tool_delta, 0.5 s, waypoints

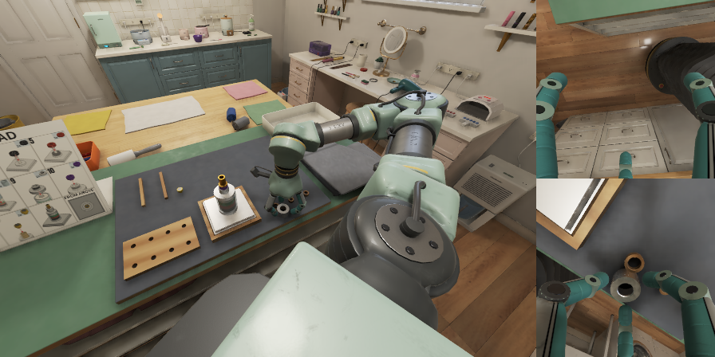R 47 504 379, 0 100 -1, 79 0 61, 47, tips 0 -32 147, 27 16 147, -28 16 147. L -491 291 -139, 0 100 0, 63 0 77, 142, tips 0 82 147, 71 -41 147, -71 -41 147. Base. Head -51 45. Camera 552, 0 71 71, 100 0 0

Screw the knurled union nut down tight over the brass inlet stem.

R500500507500500500495t500505500i496498500m504498500 L500500500
